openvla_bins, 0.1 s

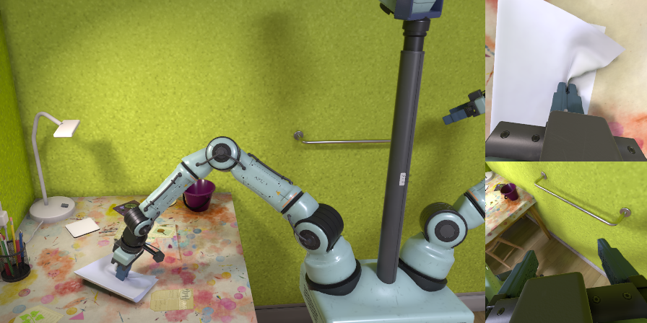R 712 -156 1539, -68 32 65, 57 -32 76, 94. L -364 342 1362, -35 79 51, 38 -38 84, 4. Camera 1659, 3 -91 -42

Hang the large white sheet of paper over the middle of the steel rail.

128 128 128 128 128 128 255 128 125 126 128 128 128 17
